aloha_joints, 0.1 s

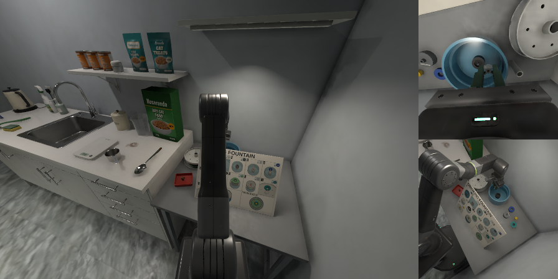R joints -2 54 57 0 69 18, 699 -43 135, 0 0 -100, 28 96 0, 19. Torso joints 460. Base. Camera -79 4 720, 82 4 -57, 5 -100 0
[-0.034, 0.935, 1.002, 0.004, 1.202, 0.319, 0.17, 0.460, 0.000, 0.000, 0.000]

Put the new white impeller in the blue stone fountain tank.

[0.023, 0.980, 0.949, -0.001, 1.206, 0.262, 0.00, 0.460, 0.000, 0.000, 0.000]
